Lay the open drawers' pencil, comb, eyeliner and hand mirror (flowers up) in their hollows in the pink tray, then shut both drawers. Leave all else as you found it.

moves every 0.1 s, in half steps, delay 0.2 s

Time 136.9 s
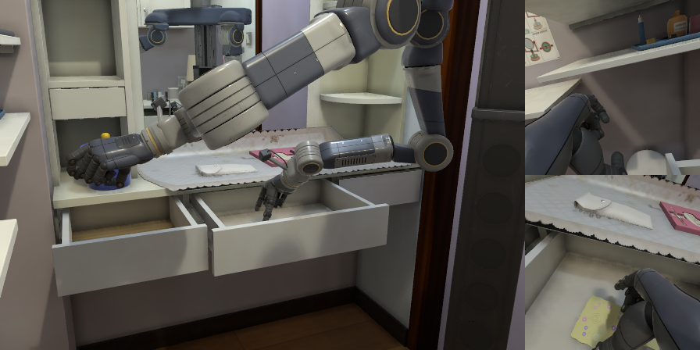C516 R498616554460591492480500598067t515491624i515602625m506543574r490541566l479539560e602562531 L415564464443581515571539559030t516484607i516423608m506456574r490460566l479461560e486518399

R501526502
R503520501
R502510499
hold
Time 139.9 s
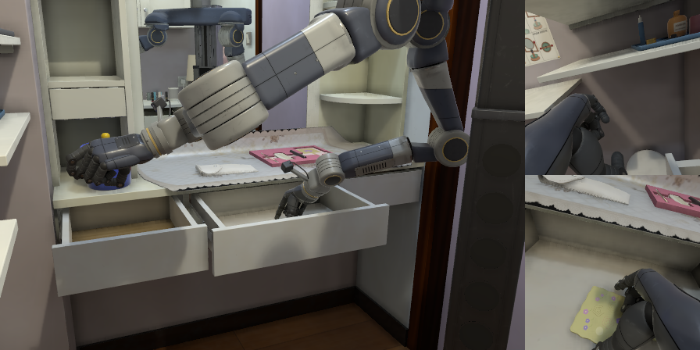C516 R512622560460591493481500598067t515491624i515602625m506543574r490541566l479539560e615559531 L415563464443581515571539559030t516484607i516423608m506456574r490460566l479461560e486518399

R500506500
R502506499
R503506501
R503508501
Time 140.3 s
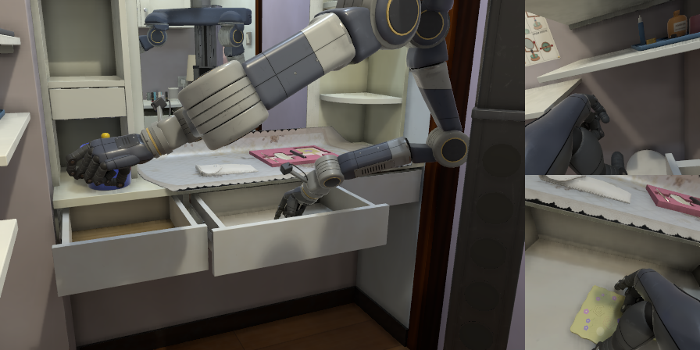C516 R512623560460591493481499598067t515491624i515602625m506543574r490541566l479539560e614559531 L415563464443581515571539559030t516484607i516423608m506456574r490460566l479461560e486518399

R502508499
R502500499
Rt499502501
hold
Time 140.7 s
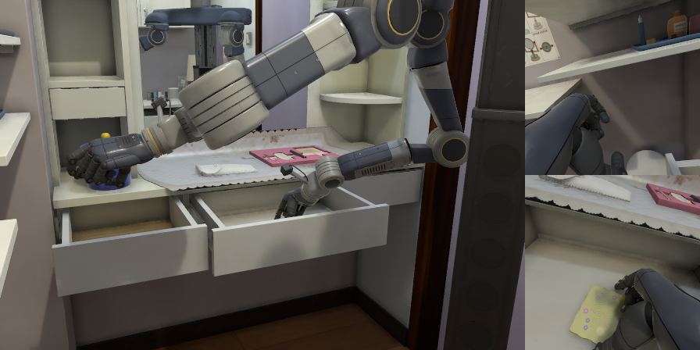C516 R512623560460591492481500598067t516491624i515603625m506543574r490541566l479539560e614559531 L415563464443581515571539559030t516484607i516423608m506456574r490460566l479461560e486518399

Ri500499500
hold
hold
R502498499t500503501i500497501
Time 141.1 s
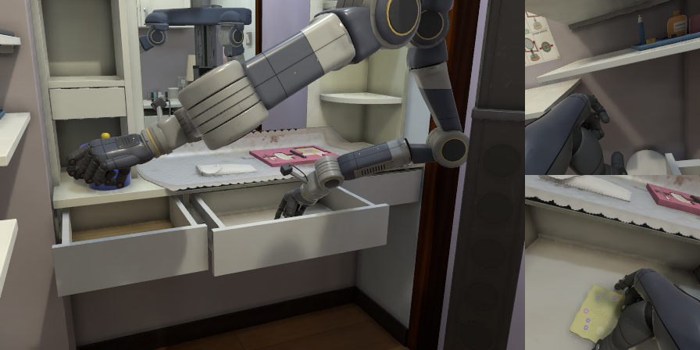C516 R512623560460591493481500598066t515491624i515602625m506543574r490541566l479539560e614559531 L415563464443581515571539559030t516484607i516423608m506456574r490460566l479461560e486518399

R502496499t500511500i500488499
Rt500512500i500486496
Rt500509498i500489493
R501498502t499506501i500493502l500500499
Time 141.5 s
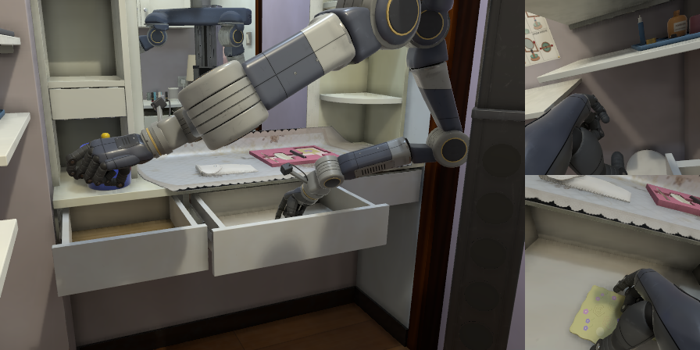C516 R512623560460591493481500598054t516498624i515591622m506543574r490541566l479539560e615559531 L415563464443581515571539559030t516484607i516423608m506456574r490460566l479461560e486518399

Ri500497505m500500498r500500498
R503498501t500512501i501491500m500500497l500501498
Rt500511500i501490495r500500498
R502502499
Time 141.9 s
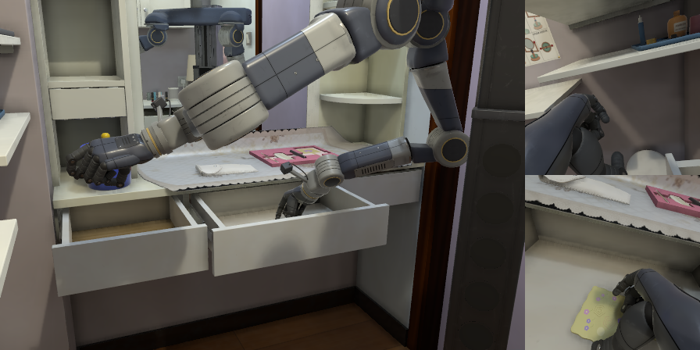C516 R512622560460591493481499598049t516502625i515588625m506543572r490541565l479539559e615559531 L415563463443581515571539559030t516484607i516423608m506456574r490460566l479461560e486518399

R502500499t499509500m500500499r500500499l500500499
Rt498509500i500491498r500500499
Rt499511500i501490498m500500499l500500499
Rt499513500i501489498m500500499r500500499
R502498499
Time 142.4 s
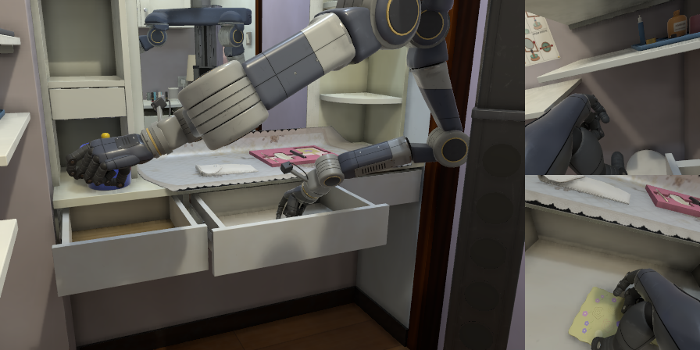C516 R512622560460591492481500598046t517504624i515586620m506543570r490541563l478540557e615559531 L415563464443581515571539559030t516484607i516423608m506456574r490460566l479461560e486518399

R500490500t499516500i501488498m500500499r500500498l501500499
R500478500t500517500i501486498
R500468500t501518500m500500499r500501499
R502460499500500500500t501519499i501484497r500501499l500500499
R503452501t501521499i501483497m500500499
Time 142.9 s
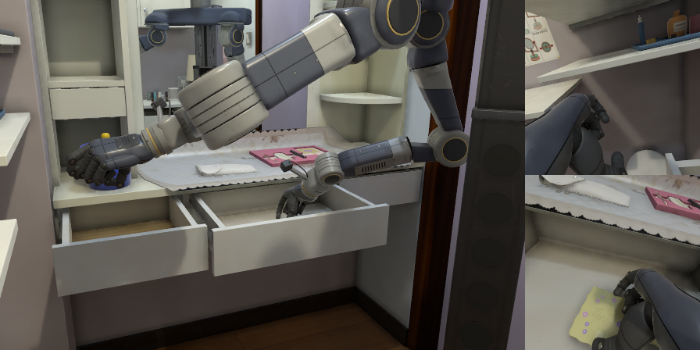C516 R512618560460591493481500598046t516504625i515586619m506543569r490541561l479540556e615558531 L415563464443581515571539559030t516484607i516423608m506456574r490460566l479461560e486518399

R501446502
R500438500t501523499i502481497m500501499r500500499
R502432499t501524498i502480496l500501499
R502430499t501525498i502479496m500500499
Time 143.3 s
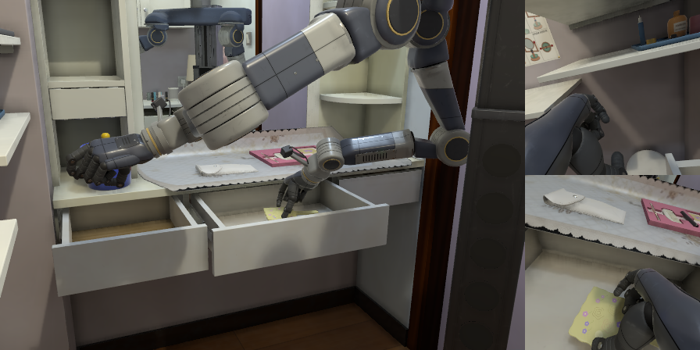C516 R512606560460591493481500598046t516504625i515586619m506544568r490541560l479540555e617558531 L415563464443581515571539559030t516484607i516423608m506456574r490460566l479461560e486518399

R502430499t501527498i502478496
R500434500
R500444500t501529497i502476495m500500499r500501499
R500466500
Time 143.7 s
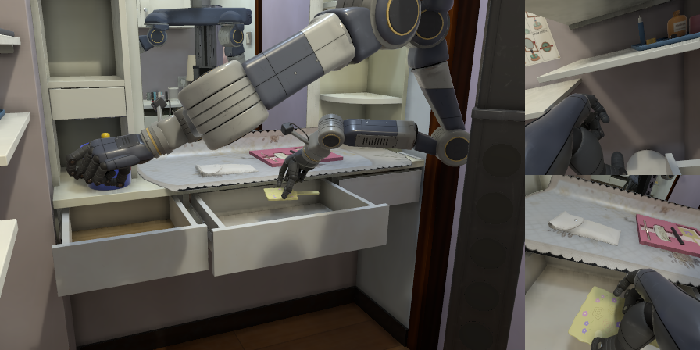C516 R512593560460591493481500598046t517504625i515586619m506544567r490541560l478541554e616558530 L415563464443581515571539559030t516484607i516423608m506456574r490460566l479461560e486518399

Rt501531496i503475494l500500499
Rt500533496i503474494m500500499r500500499
R503500501t500534496i503473494
R502498506t501535495i503472493
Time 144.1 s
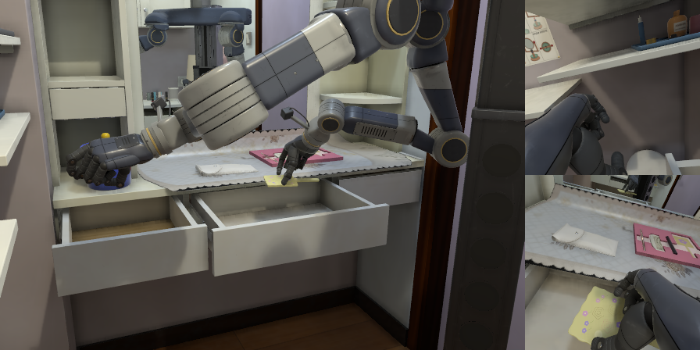C516 R512587560460591493481500598046t517504624i515586619m506544566r490542559l478541554e614559530 L415563464443581515571539559030t516484607i516423608m506456574r490460566l479461560e486518399

R494494527501506502500i503471493m500501499l501500499
R485488551501512504500t502537494i503470492r500500499
R477484571502516508500
R474480582502518508500t502539494i504468492m500500499
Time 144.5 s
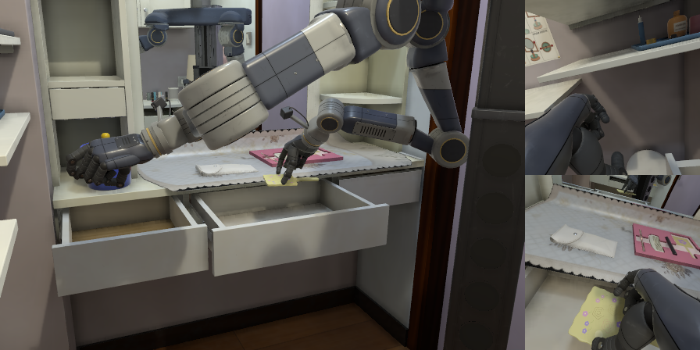C516 R511586564459591494484499599046t516504624i515586619m506544565r490542558l478541553e611560530 L415563464443581515571539559030t516484607i516423608m506456574r490460566l479461560e486518399

R472478589501520508500t502540493i504467491r499501499l500501499
R471478592501520510500t502541493i504466491
R472478593501520510500t502543492i504466490m500500499
R472478593501520510500t502544491i504465489
